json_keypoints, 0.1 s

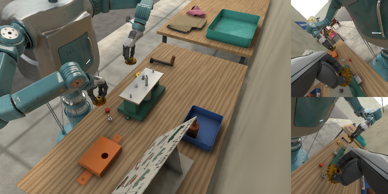R 380 -153 188, 0 0 -100, 0 100 0, 18, tips 16 30 124, 22 63 125, 5 64 125. L 364 131 227, -1 0 -100, -3 100 0, 18, tips 16 -32 124, 21 -63 125, 4 -65 125. Base. Camera 861 -609 797, -35 63 -69, 87 49 1
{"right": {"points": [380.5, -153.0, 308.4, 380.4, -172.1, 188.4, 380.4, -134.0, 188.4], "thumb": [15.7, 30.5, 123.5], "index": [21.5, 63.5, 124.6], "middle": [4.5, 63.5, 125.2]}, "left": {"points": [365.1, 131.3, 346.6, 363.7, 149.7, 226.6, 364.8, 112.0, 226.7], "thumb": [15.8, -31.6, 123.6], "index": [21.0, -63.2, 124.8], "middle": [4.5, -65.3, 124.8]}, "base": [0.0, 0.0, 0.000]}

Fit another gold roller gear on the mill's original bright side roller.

{"right": {"points": [408.0, -113.1, 313.0, 408.1, -124.5, 193.0, 408.1, -101.3, 193.0], "thumb": [16.8, 50.2, 116.6], "index": [20.6, 51.5, 120.6], "middle": [4.8, 55.9, 122.1]}, "left": {"points": [417.1, 113.1, 353.7, 416.1, 124.4, 233.7, 417.3, 101.4, 233.7], "thumb": [17.7, -51.6, 116.0], "index": [20.2, -49.8, 120.0], "middle": [4.4, -58.1, 122.2]}, "base": [0.2, 0.1, 0.000]}
